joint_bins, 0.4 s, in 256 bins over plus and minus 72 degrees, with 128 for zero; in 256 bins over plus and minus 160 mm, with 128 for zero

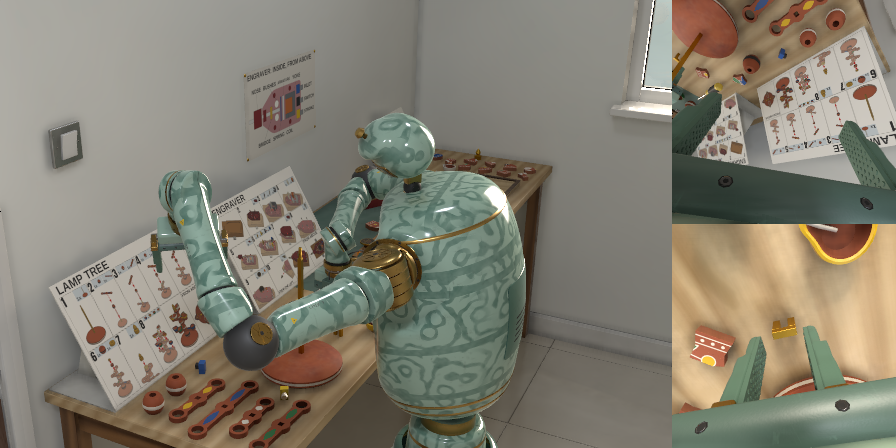R joints 90 42 -103 139 99 -99 56, 319 -143 53, -1 1 -100, -96 29 1, 36. L joints 86 66 -31 107 159 -135 37, 456 319 375, 24 -43 -87, 87 49 -1, 110. Torso joints 247. Base. Camera -324 1668 1079, 31 -87 -38, -94 -34 1

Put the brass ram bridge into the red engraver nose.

122 127 126 124 120 130 126 84 128 128 128 128 128 128 128 255 128 128 128 128
